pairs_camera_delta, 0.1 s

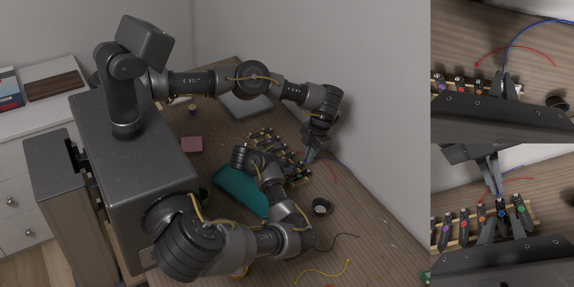R 235 79 1387, 74 17 66, 42 65 -64, 33. L 317 47 1409, -9 73 68, 42 64 -64, 7. Base. Camera 1075, -1 -70 -71

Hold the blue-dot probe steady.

R: position x=+1 y=+3 z=+3 rotation rx=+0.0 ry=+0.3 rz=-0.3 grip=-4 | L: position x=-1 y=+1 z=+0 grip=-7 | base forward=+0 left=+0 turn_left=+0.0
